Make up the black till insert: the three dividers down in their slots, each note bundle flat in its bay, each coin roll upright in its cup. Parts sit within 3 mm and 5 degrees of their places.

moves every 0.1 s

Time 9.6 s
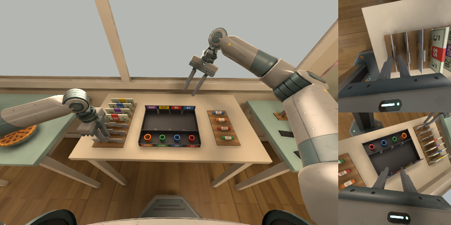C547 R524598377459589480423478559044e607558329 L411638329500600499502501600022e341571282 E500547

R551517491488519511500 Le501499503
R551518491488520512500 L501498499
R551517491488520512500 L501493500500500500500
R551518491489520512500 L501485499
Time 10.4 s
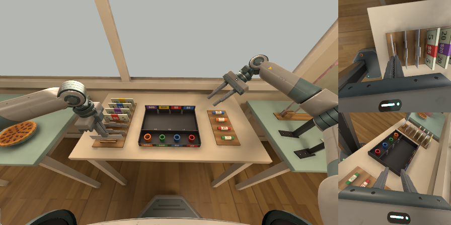C547 R556609372430570484462483591044e636572304 L414627330500600500495500600002e342567286 E500547

R551518491489519512500 L542463506500477500500
R550518491489519512500 L550475510499476500500
R550517492489520512500 L557488515499475500500e544500558
R547516492489519511500 L560495518500475500500
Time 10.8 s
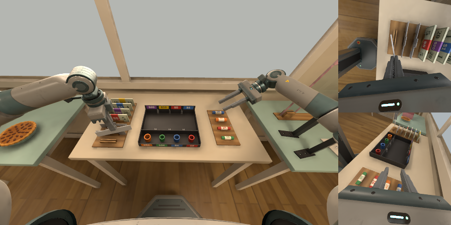C547 R573615369419558493485491598044e644576291 L429617333500600500470500595002e351565301 E500547

R540513493491516509500 L562499520500475500500
R530510494493512506500 L563500521501475500500e553497551
R517505496496507504500 L563501521501474499500e555489547
L562502521501474499500e554490542
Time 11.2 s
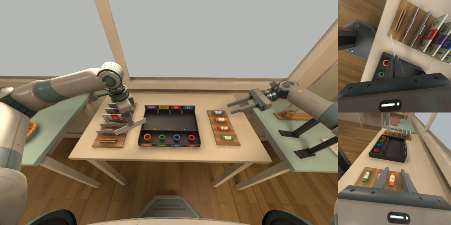C547 R584619368414550501501499600044e648578282 L449617340499600500444500583002e368564319 E500547

R502500498 L562502521501474499500
L562501521500475499500
L563501521501475500500
L563501520501475500500
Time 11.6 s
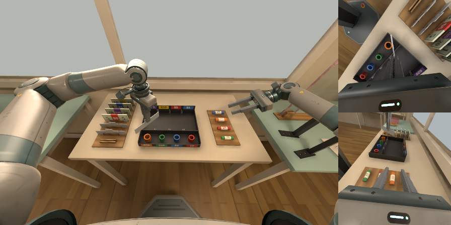C547 R584619368413550501501500600044e648578282 L469618347499600499423500564002e387563331 E500547

L562501520501475500500
L562501520501475499500
L562501521501475499500
L562501521501475499500
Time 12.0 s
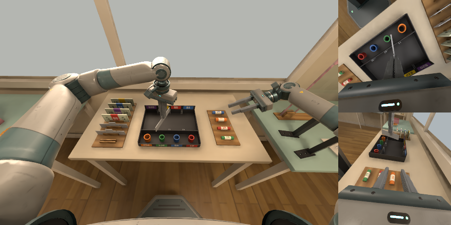C547 R584619367413550501501500600044e648578282 L490619354499600499408500540002e407564338 E500547

L562503521501475499500
L560505521501475499500e563498509
L553509519501478499500e555502505
L544512517501481499500e546505502
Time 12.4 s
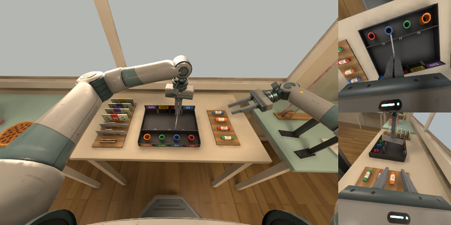C547 R584619367413550501501500600044e648578281 L509620361499600499401499513002e427563342 E500547

L528514511501488499500e533507501
L515513506501493500500
L505508502
hold
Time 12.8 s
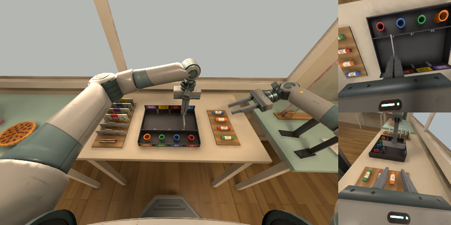C547 R584619367413550501501500600044e648578281 L517624364499600500400499502002e435565342 E500547

hold
hold
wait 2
R498498499 L498499499
R497498498e499497503 L497499499
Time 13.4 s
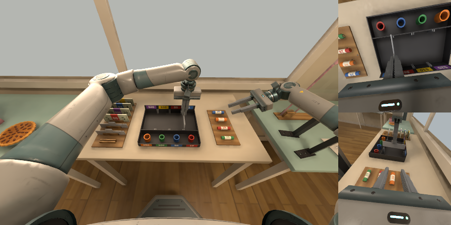C547 R584619367413550501501500600044e648578282 L517625364499600500400499502002e435565342 E500547

hold
R498498498
hold
hold
L499501500
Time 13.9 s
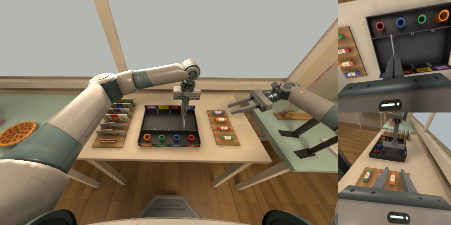C547 R584619367413550501501500600044e648577281 L516625364499600500400499502002e435565342 E500547

L498502501
L498505502
L498508503499500499500
L499511502
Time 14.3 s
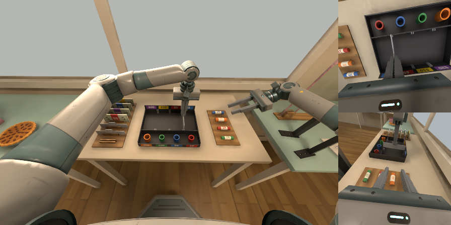C547 R584619367413550501501500600044e648577281 L516627365500600499400500502002e435566342 E500547

L499513501
L499516499
L499520499501500500500
L499522499
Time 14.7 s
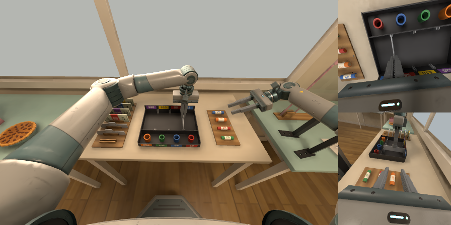C547 R584619367413550501501500600044e648577281 L516633365500600499400500502002e434570341 E500547

L499521499
L499516499
L499510499
L499505499
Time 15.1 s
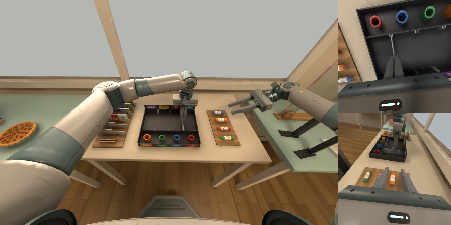C547 R584619367413550501501500600044e648577281 L516638365500600500400500502002e434573341 E500547

hold
L499501499
hold
hold
L499499499
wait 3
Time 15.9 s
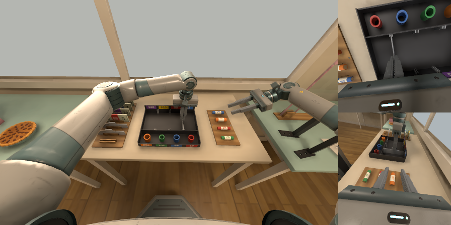C547 R584619367413550501501500600044e648577282 L516638365500600500400500502002e434573341 E500547

L499499499500500500520
hold
hold
hold
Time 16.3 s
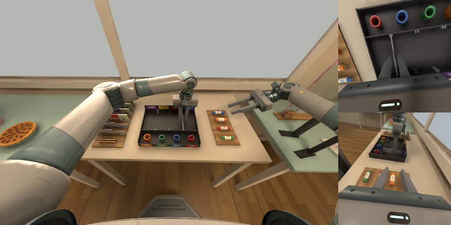C547 R584619367413550501501500600044e648577281 L516638365500600500400500502022e434573341 E500547

L499496499
L499490499
L496481498500502500500
L491469497500505500500
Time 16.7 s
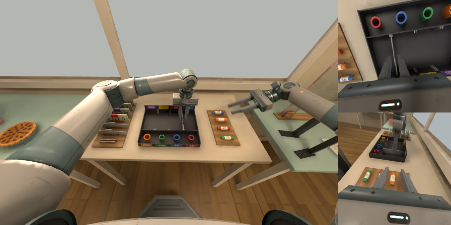C547 R584619367413550501501500600044e648577281 L516635365500600500400500503022e434572341 E500547

L482462495500509500500
L469462493500515500500
L457470490500520500500
L447481488499523500500
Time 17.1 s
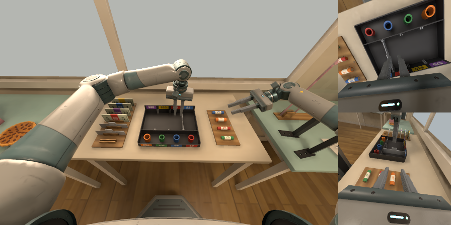C547 R584619367413550501501500600044e648577281 L506624363500600500402500520022e426566341 E500547

L443489487499525500500
L440495486499525500500e445496490
L439497486500525500500
L439498485500525500500
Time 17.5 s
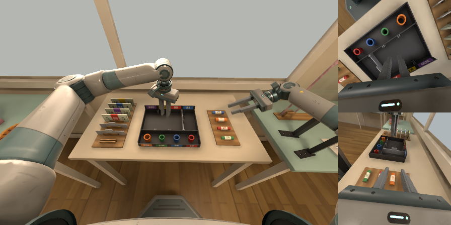C547 R584619367413550501501500600044e649577281 L487622359500600500411500546022e408565338 E500547

L439498485500525500500
L439498485499525500500
L439498486499525501500
L439498486500525501500
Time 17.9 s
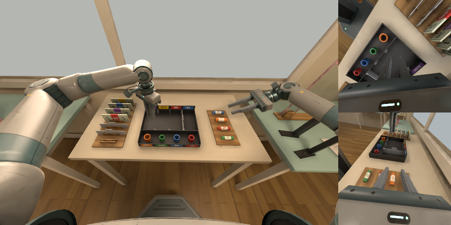C547 R584619367413550501501500600044e649577281 L468622355500600500428500569022e389565331 E500547

L439498486500525501500
L439498486500525500500
L439498486500525500500
L439498486500525500500e450494462
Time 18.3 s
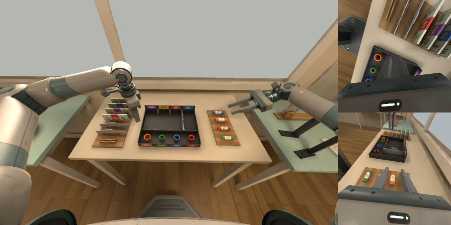C547 R584619367413550501501500600044e649577282 L449622350500600500450500586022e372564321 E500547

L439498486500525500500
L439498486500525500500
L439499485500525501500
L439500485500525501500
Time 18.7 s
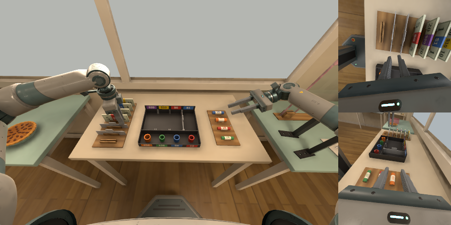C547 R584619367413550501501500600044e649577282 L429622346500600500476500597022e356563307 E500547

L441503486500524501500
L447507488499521500500
L457510490500517500500
L472511493500512500500
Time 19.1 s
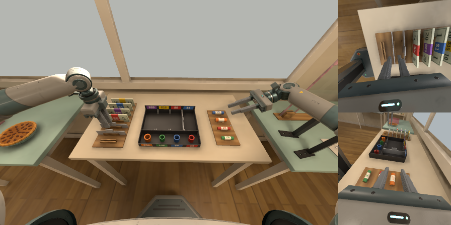C547 R584619367413550501501500600044e649577282 L413624343501600500498500600022e345563293 E500547

L485509496
L494506498
hold
hold
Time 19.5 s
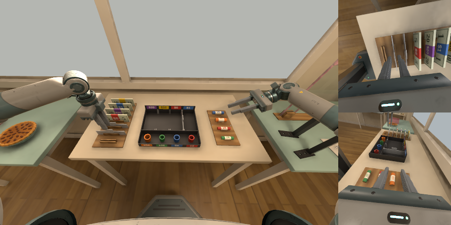C547 R584619367413550501501500600044e649577282 L410626342500600500502500600022e343563290 E500547

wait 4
L501499499
hold
hold
hold
L500504499
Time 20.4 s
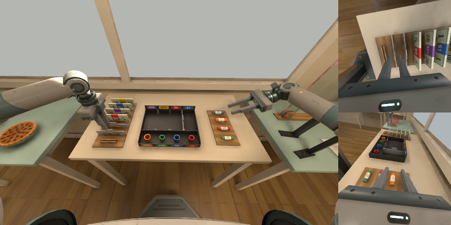C547 R584619367413550501501500600044e649577282 L411626342500600500502500600022e343563290 E500547

L500510499
L500519499
L500525500
L500526499
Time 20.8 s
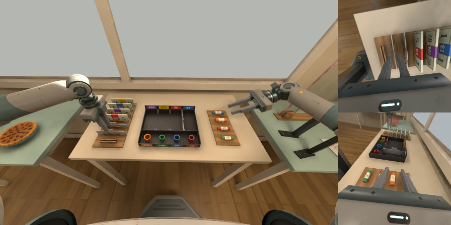C547 R584619367413550501501500600044e649577282 L411631342500600500502500600022e344565290 E500547

L500524499
L500517499
L500510499
hold
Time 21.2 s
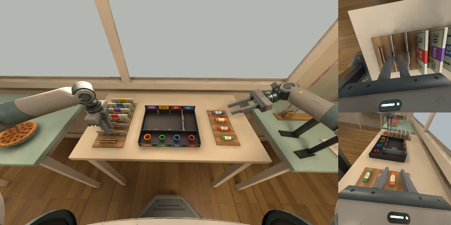C547 R584619367413550501501500600044e649577282 L411637342500600500502500600022e344568290 E500547

L500502499
hold
L499500499500500500478
hold
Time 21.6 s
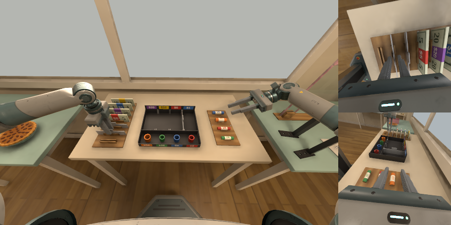C547 R584619367413550501501500600044e649577282 L411638342500600500502500600015e344569290 E500547

hold
hold
L500498499
L500493499
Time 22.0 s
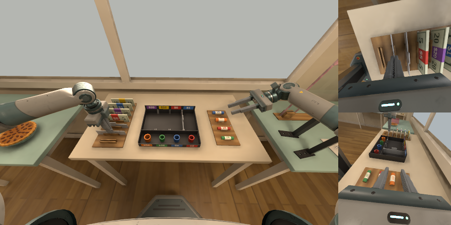C547 R584619367413550501501500600044e649577282 L411638342500600500502500600002e344569290 E500547

L501485499500499500500
L504474499500496500500e502489506
L508465499500492500500e504484510
L516458499500487500500
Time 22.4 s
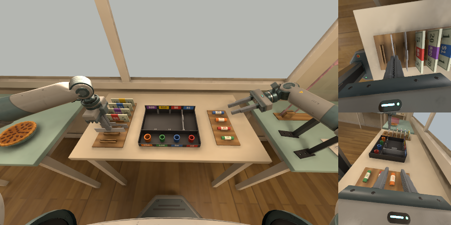C547 R584619367413550501501500600044e649577282 L413630342500600500497500600002e344565291 E500547

L523457499500481500500
L530462501500478500500
L536471504500476500500
L542483508500475500500
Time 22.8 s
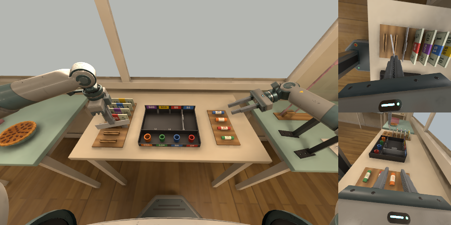C547 R584619367413550501501500600044e649577282 L422618343500600500473500596002e349561298 E500547

L547492511500475500500
L550499512500475500500
L551501513500475500500
L551501513500474499500
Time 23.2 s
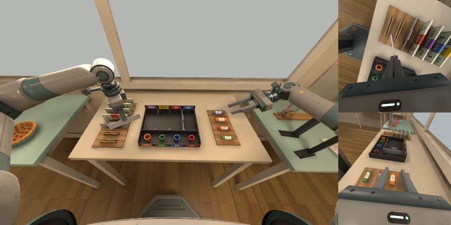C547 R584619367413550501501500600044e649577282 L438617347499600500447500585002e360561311 E500547

L551501514500474499500e544502537
L551501514501475499500e543500534
L551501514501475500500
L551501513501475500500
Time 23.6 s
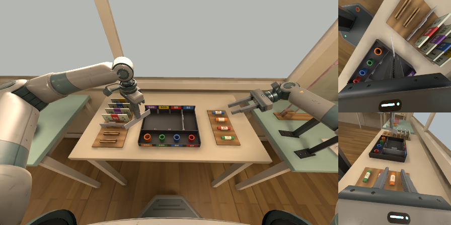C547 R584619367413550501501500600044e649577282 L455618352500600500425500567002e374561323 E500547

L551501513500475500500
L551501513500475499500
L551501514500475499500
L551502514501474499500
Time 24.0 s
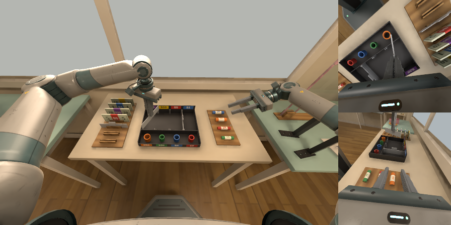C547 R584619367413550501501500600044e649577282 L472618357500600499410500543002e389562332 E500547

L551502514501474500500
L551504514501475500500
L549506514501476500500
L543509513501478499500
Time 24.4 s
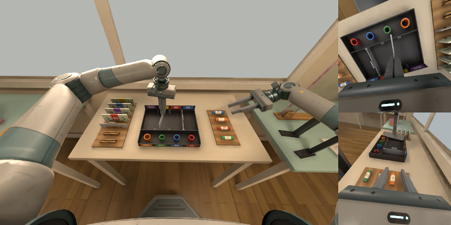C547 R584619367413550501501500600044e649577281 L488620362499600499401499516002e405563338 E500547

L535512511501481499500
L523513507e525505505
L512512503500493499500
hold
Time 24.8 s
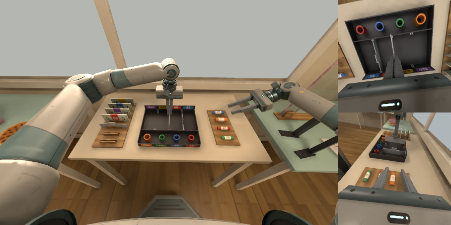C547 R584619367413550501501500600044e648577281 L496625364500600500400500502002e414565340 E500547

L501503500
hold
hold
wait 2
L498500500
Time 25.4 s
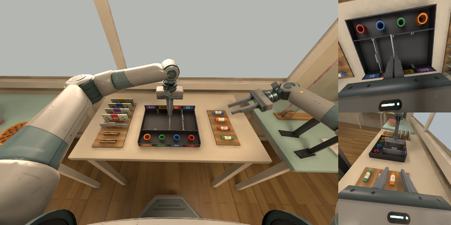C547 R584619367413550501501500600044e649577281 L496625365500600500400500502002e415566340 E500547

L498502501
L498505501501500501500
L499508501
L499511501
